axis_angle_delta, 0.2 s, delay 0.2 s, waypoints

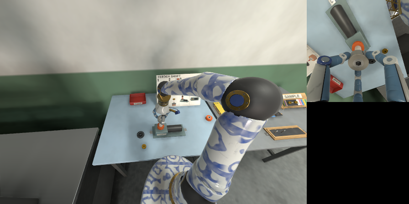R 426 103 178, 0 1 -100, -56 83 1, 44, tips 0 -29 146, 27 15 146, -26 15 146. Base. Camera 21 152 744, 70 1 -71, 1 -100 0

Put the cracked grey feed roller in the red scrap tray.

position: 1.3 0.8 5.9; rotation: 0.30 -0.78 0.55 5.0; gripper: 2.9; thumb: 0.0 1.5 -0.5; index: -1.9 -1.0 -0.8; middle: 1.9 -1.1 -0.8
base: 0.0 0.0 0.0
